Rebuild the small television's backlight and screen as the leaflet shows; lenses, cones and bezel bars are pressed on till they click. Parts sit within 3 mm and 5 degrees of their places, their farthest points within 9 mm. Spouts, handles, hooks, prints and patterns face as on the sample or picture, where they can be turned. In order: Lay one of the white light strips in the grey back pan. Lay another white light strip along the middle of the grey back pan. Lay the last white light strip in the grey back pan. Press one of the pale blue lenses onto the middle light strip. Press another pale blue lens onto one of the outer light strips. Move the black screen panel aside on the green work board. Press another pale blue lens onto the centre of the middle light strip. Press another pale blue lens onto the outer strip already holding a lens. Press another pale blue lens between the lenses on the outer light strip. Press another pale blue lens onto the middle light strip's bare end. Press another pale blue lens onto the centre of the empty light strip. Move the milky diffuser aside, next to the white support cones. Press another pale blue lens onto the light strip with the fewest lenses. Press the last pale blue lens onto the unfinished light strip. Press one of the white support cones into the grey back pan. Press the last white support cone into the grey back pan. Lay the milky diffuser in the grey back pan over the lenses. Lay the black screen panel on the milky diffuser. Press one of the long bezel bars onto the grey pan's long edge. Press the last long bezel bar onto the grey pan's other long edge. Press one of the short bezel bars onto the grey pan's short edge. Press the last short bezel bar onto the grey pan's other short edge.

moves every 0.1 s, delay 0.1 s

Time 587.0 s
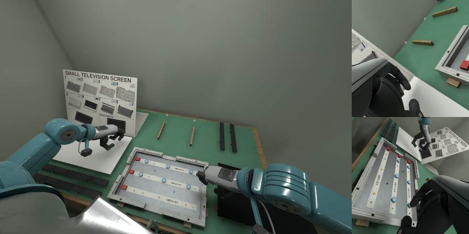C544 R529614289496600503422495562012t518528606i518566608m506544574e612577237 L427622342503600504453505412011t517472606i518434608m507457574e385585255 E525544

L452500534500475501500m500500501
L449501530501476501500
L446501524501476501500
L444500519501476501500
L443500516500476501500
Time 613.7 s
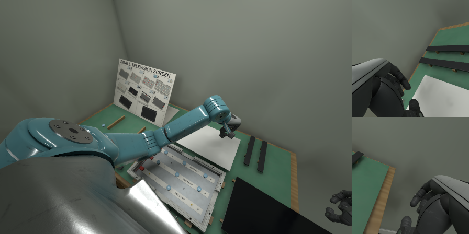C543 R619618278489597522579495561013t518528606i517567607m506544575e614563179 L560614347504600503414505449012t517472606i518433608m506457575e473598320 E545543

L473501505
L457502509
L447503511
L441504512
L440504512
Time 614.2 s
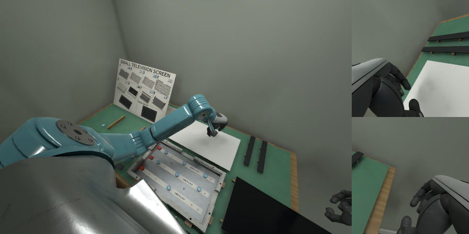C543 R619618278489597522579495561013t518528606i517567607m506544575e614563179 L540615350505600503414506449011t517472606i518434608m506457575e451600320 E545543

L440503512
L440503512500499500500
L439504512
L439504512e448483482
L440504512e454484478
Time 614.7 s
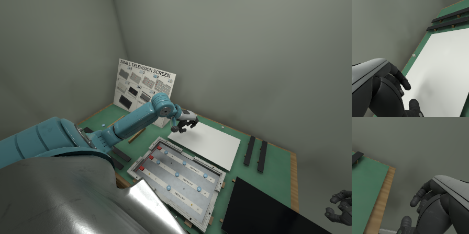C543 R619618278489597522579495561013t518528606i517567607m506544575e614563179 L508617357505600503415506448011t517472606i518434608m506457575e420593314 E545543

L440504512e460485474
L439503512e466486472
L439503512500499501500e472489472
L439504513e478491474
L440504513e483493476
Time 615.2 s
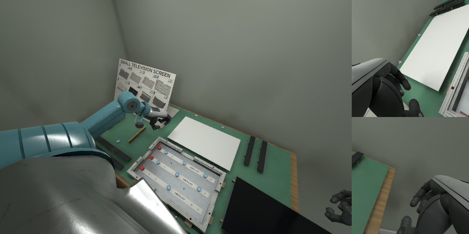C543 R619618278489597522579495561013t518528606i517567607m506544575e614563179 L476618363505600503415506448011t517472606i518434608m506457575e403586299 E545543

L439504512
L439504512
L439504513
L440504512499499501500
L440504512
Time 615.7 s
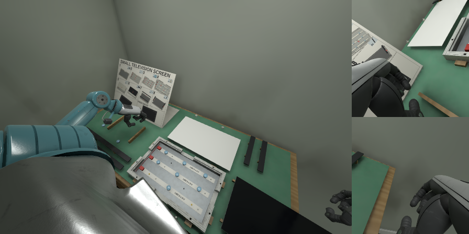C543 R619618278489597522579495561013t518528606i517567607m506544575e614563179 L441621370505600503415506447011t517472606i518434608m506457575e397583291 E545543

L440504512
L440504512
L440505512
L442508512
L446511511
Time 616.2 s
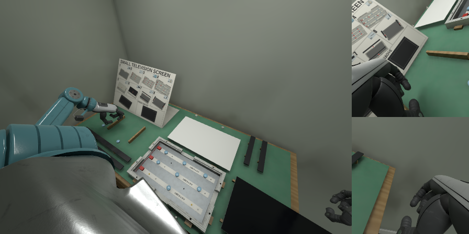C543 R619618278489597522579495561013t518528606i517567607m506544575e614563179 L412623375505600503415506447011t517472606i518434608m506457575e395578295 E545543

L458513509500499501500
L472513506
L487508503
hold
hold
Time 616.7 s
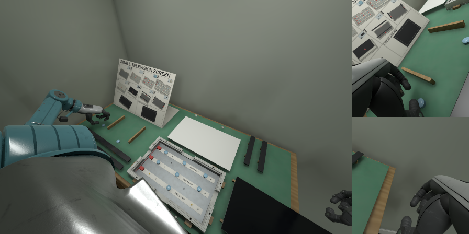C543 R619618278489597522579495561013t518528606i517567607m506544575e614563179 L396628378505600502416506446011t517472606i518434608m506457575e396576302 E545543

hold
L500501500
L499504501
L498511502501500500500
L498515502
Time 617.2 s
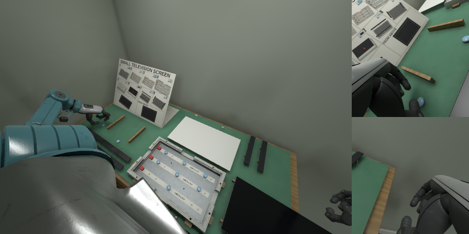C543 R619618278489597522579495561013t518528606i517567607m506544575e614563179 L396629379504600503416505446011t517472606i518434608m506457575e397576303 E545543

L499517501
L500515501
L500511500
L500506500
L500503499
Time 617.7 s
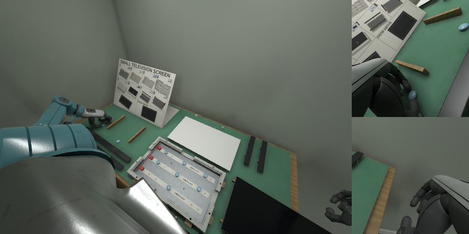C543 R619618278489597522579495561013t518528606i517567607m506544575e614563179 L395636379505600504416506446011t517472606i518434608m506457575e399578305 E545543

hold
hold
L500501500t501498501i500503500
L500500500500500500500t501496501i501505500
hold
L500500500t500496500i500505500
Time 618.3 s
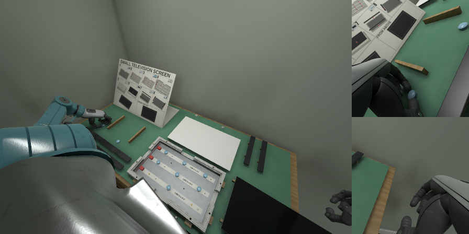C543 R619618278489597522579495561013t518528606i517567607m506544575e614563179 L395636379504600504416505447007t517470607i518438608m506457575e399578305 E545543

L500495500i500505500
L501488500500501500500t500500499i500503500
L507479497500503500500i500502499m500500499
L516474493500507500500t501498498i501503497m500500497
L532476487500515500500t501495498i501504497
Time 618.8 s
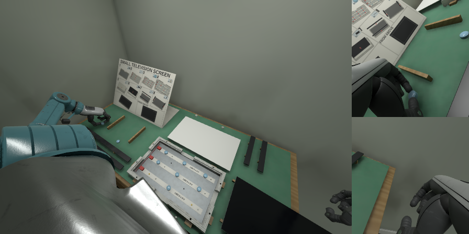C543 R619618278489597522579495561013t518528606i517567607m506544575e614563179 L398628378504600503413505451005t517469606i518441608m506457573e397577302 E545543

L546481481500521500500m500500497e495500488
L554489478500524500500t500495498i501506498m500500497e497502490
L556496476500525499500m500500497
L556499476499525499500t500495498m500500497
L556499476499525499500m500500497
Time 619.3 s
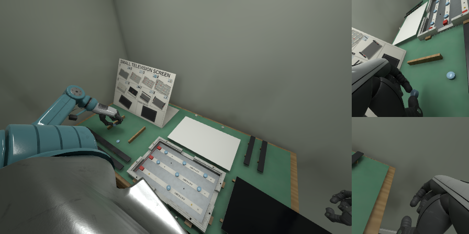C543 R619618278489597522579495561013t518528606i517567607m506544575e614563179 L425623367504600502401504490003t518467606i518441608m506457569e396578297 E545543

L555500473499525499500
L552501469500526499500i501507496m500500497
L544500461500526499500e500500499
L537500453499525499500m500500497
L533500448499525500500
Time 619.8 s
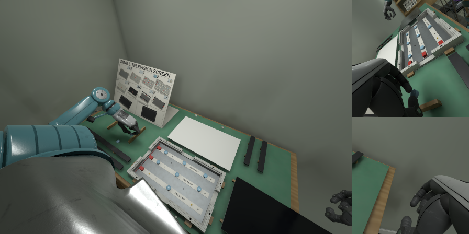C543 R619618278489597522579495561013t518528606i517567607m506544575e614563179 L450623348504600499407504535003t518467606i518441608m506456565e397579297 E545543

L531501447499525500500
L531502448499525499500m500499499
L531504448499524499500
L530508450499524499500
L528512453499523500500
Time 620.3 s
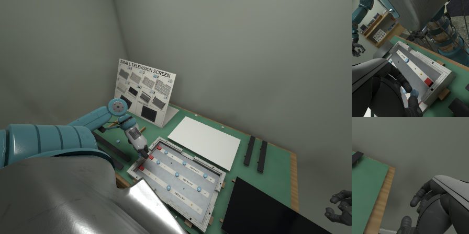C543 R619618278489597522579495561013t518528606i517567607m506544575e614563179 L466625321503600497431504572003t518467606i518441608m506456563e397580297 E545543

L522512464500518500500
L514510475500512499500
L507506487499507499500
Lt499497499i501506496m500499500
Lt499499499i501505497
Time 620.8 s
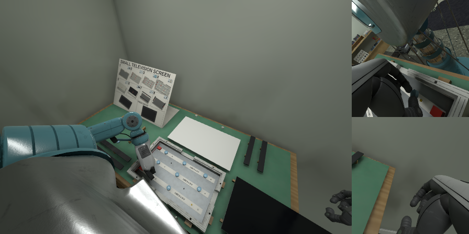C543 R619618278489597522579495561013t518528606i517567607m506544575e614563179 L473629309502600496447505585003t518467606i518441608m506455563e400582301 E545543

L500500500t499500500i501504498m500500502
Lm500501503
hold
Lt500499499m500501502
hold
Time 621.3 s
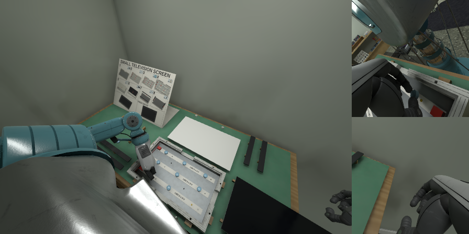C543 R619618278489597522579495561013t518528606i517567607m506544575e614563179 L473629309503600496447505584003t517468607i518441608m506456566e400582301 E545543

hold
L500509501t500497499i501505497
L500518501m500499498
L500517501t500497498
L500512500m500499498
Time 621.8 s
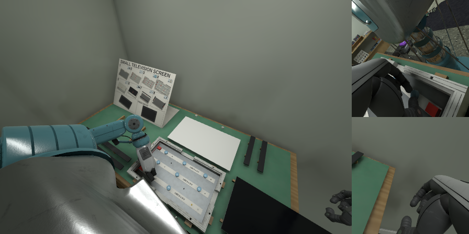C543 R619618278489597522579495561013t518528606i517567607m506544575e614563179 L473634309503600496447505584004t517467607i519442608m506456565e401583300 E545543

L500510500t500496498i501506497m500499498
L500510500i500503499
L500507500t501497500i500502500m500500499
L500505501t501497500i500503500
L499501501t501497500i500503500
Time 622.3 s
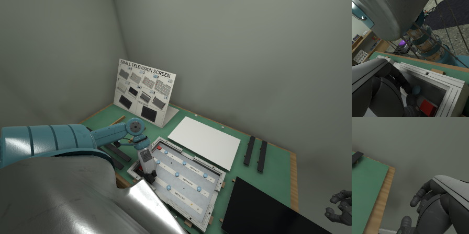C543 R619618278489597522579495561013t518528606i517567607m506544575e614563180 L473636309503600496447505585000t517463603i519446605m506455563e401584300 E545543

L499497501t501496499i501504499
Lt501495498i501505498
L500498500t501497499
L500499500t500498500i500504499
Li500503499
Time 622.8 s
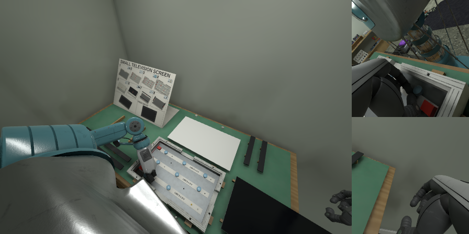C543 R619618278489597522579495561013t518528606i517567607m506544575e614563179 L473635309503600496447505584000t518462605i519447607m506455563e401583300 E545543

Li500504499
Lt501497499
Li501504498
Lt501496498
Lt500497499i500503499
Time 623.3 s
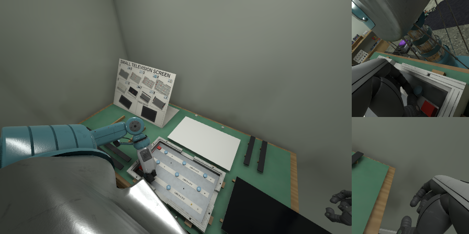C543 R619618278489597522579495561013t518528606i517567607m506544575e614563179 L473635309503600496447505584000t518463606i519447607m506455563e401583300 E545543

L500499500t500499500i500501500
Lt500501500i500499500
L500499500t500502500i500498500
L500499500t500503500i500497500
L500498500t500507500i499491500m500501505
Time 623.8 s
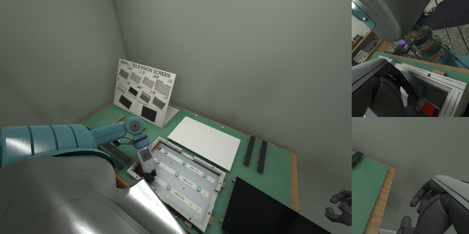C543 R619618278489597522579495561013t518528606i517567607m506544575e614563179 L473635309503600496447505584000t517464606i519446607m506455563e401583300 E545543

L499497500500499500500t500508502i499490500m500502507
L498491499499497501500t500505501m500502508
L497487498499493502500i499496500m500500506
L494488498497485504500m500499504
L493493497496479505500m500499503
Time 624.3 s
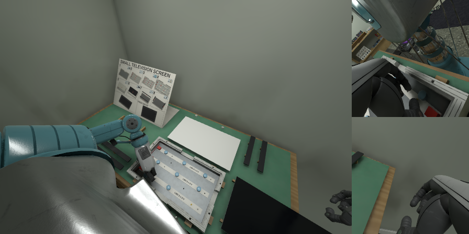C543 R619618278489597522579495561013t518528606i517567607m506544575e614563179 L471630309500600494437505577009t517471607i518436607m506457572e398582297 E545543

L494496497496481505500
L495498498497486503500
hold
L499500500500498501500
hold
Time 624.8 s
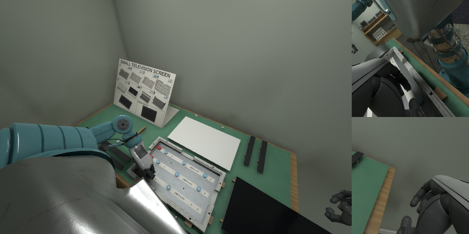C543 R619618278489597522579495561013t518528606i517567607m506544575e614563179 L469629308497599489422504562010t518471607i518435608m506456574e396581291 E545543

L500500500500500500500
hold
Le497492506
Le491478516
Le489469522
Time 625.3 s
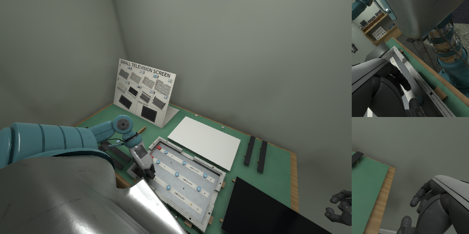C543 R619618278489597522579495561013t518528606i517567607m506544575e614563179 L469629308497599489422504562010t518471607i518435608m506456574e394577294 E545543

Le491466524
Le495466525
Le497467524
Le500470522
Le501478516
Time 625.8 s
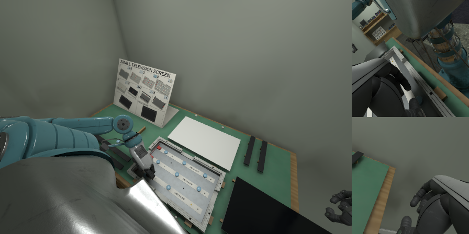C543 R619618278489597522579495561013t518528606i517567607m506544575e614563179 L469629308497599489422504562010t518471607i518435608m506456574e391560306 E545543

L500500500
hold
hold
hold
L500501500500495500500e497509488
L500502500500488500500e493515475
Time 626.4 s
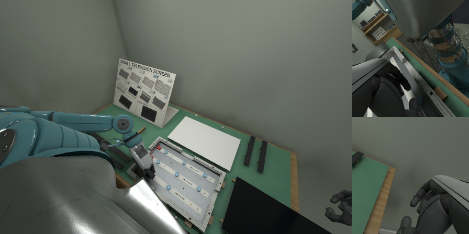C543 R619618278489597522579495561013t518528606i517567607m506544575e614563179 L469629308497599489421504562010t518471607i518435608m506456574e391559307 E545543

L499504500500482500500e492524461
L499506500500478500500e493527452
L500508500500482500500e498523462
L500511500500489500500e501516476
L500512500500495500500e502510488
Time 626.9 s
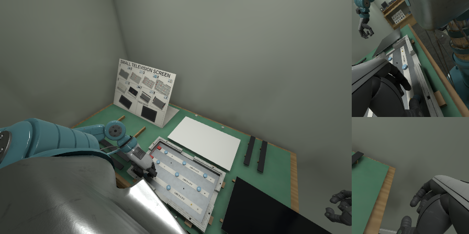C543 R619618278489597522579495561013t518528606i517567607m506544575e614563180 L469632308500599489406504535010t518471607i518435608m506456574e389570288 E545543

L500510500500498500500
L500506500
L500503500
hold
Lt500501500
